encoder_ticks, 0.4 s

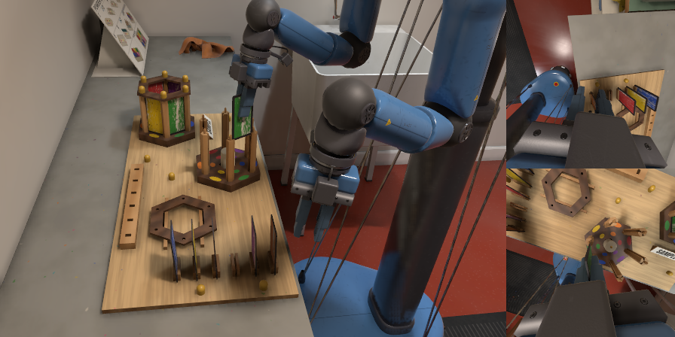R joints -27 -4 125 1 -107 -3, 403 -54 225, 19 12 -98, 51 -86 -1, 6. L joints 30 -14 134 0 -108 45, 338 358 222, 17 10 -98, 95 -26 14, 23. Torso joints 816. Base. Camera 521 884 726, -13 -81 -58, -99 13 4
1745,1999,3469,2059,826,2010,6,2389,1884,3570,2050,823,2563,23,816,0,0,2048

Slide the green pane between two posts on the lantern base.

1745,1974,3411,2059,909,2008,0,2389,1885,3570,2050,823,2563,23,816,0,0,2048
